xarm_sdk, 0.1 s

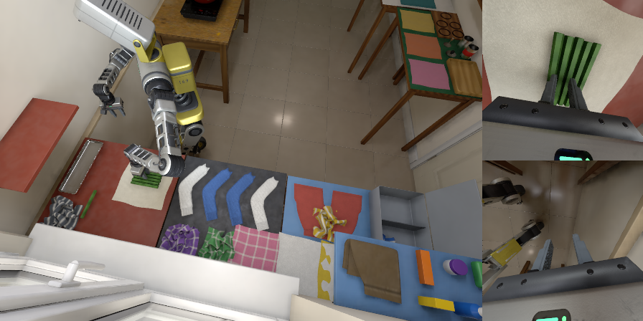R 345 -81 834, 0 0 -100, 99 -17 0, 39. L 264 347 813, 7 12 -99, 50 86 14, 23. Base. Camera -36 958 1980, -16 -41 -90, -94 33 2
right.set_servo_cartesian([344.9, -81.2, 834.0, 179.9, 0.2, 80.4])
right.set_gripper_position(300)
left.set_servo_cartesian([264.2, 346.9, 813.1, 172.1, 0.0, 149.9])
left.set_gripper_position(177)
base.move(0.0, 0.0, 0.0)

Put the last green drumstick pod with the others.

left.set_servo_cartesian([264.2, 346.9, 820.1, 172.1, 0.0, 149.8])
